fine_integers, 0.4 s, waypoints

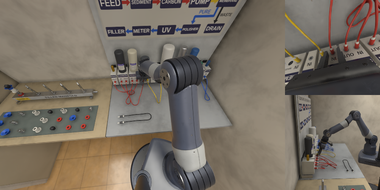R 527 402 106, 31 18 -93, -50 86 0, 28. Base. Head 23 54. Camera 8 184 678, 54 23 -81, 39 -92 0
52747,40151,10586,-7239,26882,1347,2838,0,0,0,4032,9478

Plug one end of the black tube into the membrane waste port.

42846,39848,13480,-13626,24563,2507,3138,6,1,0,4005,9459
